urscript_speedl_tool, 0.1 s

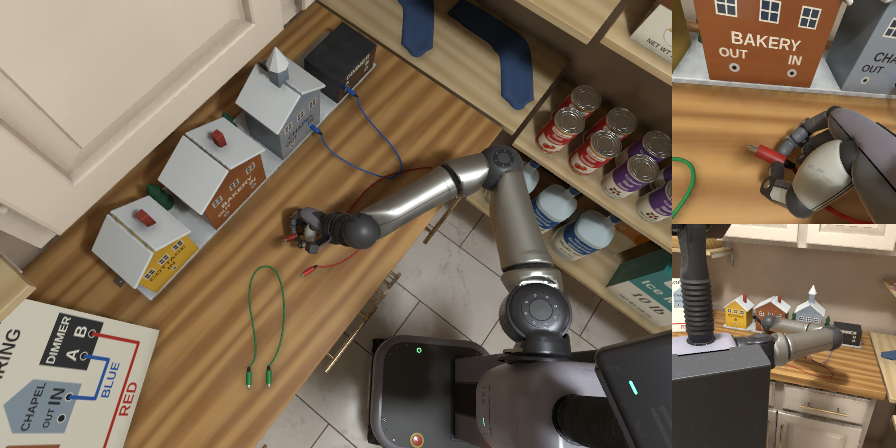R -49 947 291, -49 82 -31, -38 12 92, 2, tips 14 28 90, 16 48 92, 5 37 54, -8 35 49. Base. Camera 989, 4 95 32, 100 -5 0

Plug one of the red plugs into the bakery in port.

speedl(in_tool([0.035, 0.061, -0.017, -0.25, 0.16, 0.69]), a=5)
rq_move(255)
set_thumb([0.000, 0.000, 0.000])
set_index([0.000, 0.000, 0.000])
set_middle([0.000, 0.000, 0.000])
set_ring([0.000, 0.000, 0.000])
set_base([0.000, 0.000, 0.00])
